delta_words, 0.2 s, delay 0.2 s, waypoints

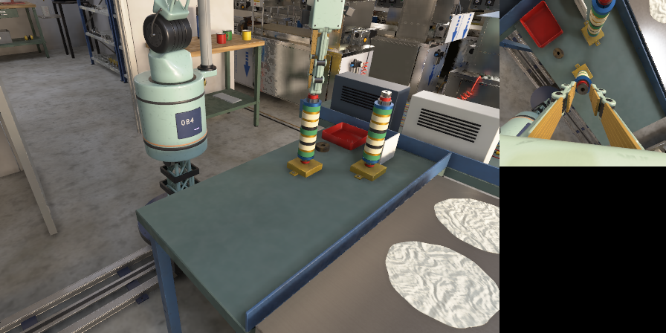R 206 299 991, 0 100 0, 2 0 -100, 38. Camera 609, 1 52 85, 100 -2 0

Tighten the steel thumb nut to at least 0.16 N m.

R up 1 ccw 21
